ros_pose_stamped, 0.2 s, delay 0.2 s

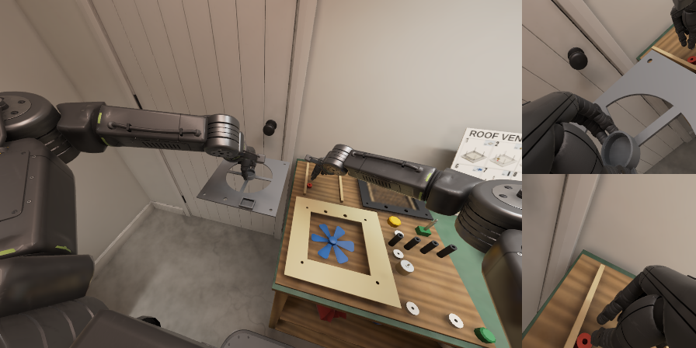R 668 -46 73, 4 25 -97, 99 -12 0, 1, tips 12 28 106, 15 47 107, 5 36 67, -8 34 52, -18 33 47. L 505 163 186, 0 0 -100, -100 0 0, 30, tips 12 -17 104, 20 -61 105, 5 -60 105, -9 -36 47, -18 -35 43. Base. Camera 135 23 543, 71 19 -68, 26 -97 0
right_pose: {position: {x: 0.6684, y: -0.0463, z: 0.0734}, orientation: {x: -0.743, y: -0.656, z: -0.098, w: 0.084}}
right_gripper: {position: 0.0010}
right_thumb: {thumb_x: 0.0119, thumb_y: 0.0279, thumb_z: 0.1056}
right_index: {index_x: 0.0149, index_y: 0.0473, index_z: 0.1067}
right_middle: {middle_x: 0.0051, middle_y: 0.0357, middle_z: 0.0671}
right_ring: {ring_x: -0.0082, ring_y: 0.0340, ring_z: 0.0523}
right_little: {little_x: -0.0179, little_y: 0.0331, little_z: 0.0474}
left_pose: {position: {x: 0.5054, y: 0.1632, z: 0.1861}, orientation: {x: 0.708, y: -0.707, z: 0.001, w: 0.001}}
left_gripper: {position: 0.0305}
left_thumb: {thumb_x: 0.0118, thumb_y: -0.0172, thumb_z: 0.1044}
left_index: {index_x: 0.0200, index_y: -0.0610, index_z: 0.1053}
left_middle: {middle_x: 0.0054, middle_y: -0.0596, middle_z: 0.1053}
left_ring: {ring_x: -0.0088, ring_y: -0.0361, ring_z: 0.0468}
left_little: {little_x: -0.0184, little_y: -0.0348, little_z: 0.0425}
base: {forward: 0.0000, left: 0.0000, turn_left: 0.000}

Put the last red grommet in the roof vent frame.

right_pose: {position: {x: 0.6683, y: -0.0463, z: 0.0734}, orientation: {x: -0.743, y: -0.657, z: -0.098, w: 0.084}}
right_gripper: {position: 0.0806}
right_thumb: {thumb_x: 0.0127, thumb_y: -0.0116, thumb_z: 0.1031}
right_index: {index_x: 0.0202, index_y: 0.0900, index_z: 0.1034}
right_middle: {middle_x: 0.0053, middle_y: 0.0841, middle_z: 0.1054}
right_ring: {ring_x: -0.0084, ring_y: 0.0340, ring_z: 0.0553}
right_little: {little_x: -0.0181, little_y: 0.0331, little_z: 0.0489}
left_pose: {position: {x: 0.5053, y: 0.1631, z: 0.1867}, orientation: {x: 0.708, y: -0.707, z: 0.000, w: 0.001}}
left_gripper: {position: 0.0159}
left_thumb: {thumb_x: 0.0160, thumb_y: -0.0535, thumb_z: 0.0903}
left_index: {index_x: 0.0172, index_y: -0.0401, index_z: 0.0993}
left_middle: {middle_x: 0.0050, middle_y: -0.0436, middle_z: 0.0990}
left_ring: {ring_x: -0.0090, ring_y: -0.0364, ring_z: 0.0468}
left_little: {little_x: -0.0181, little_y: -0.0348, little_z: 0.0424}
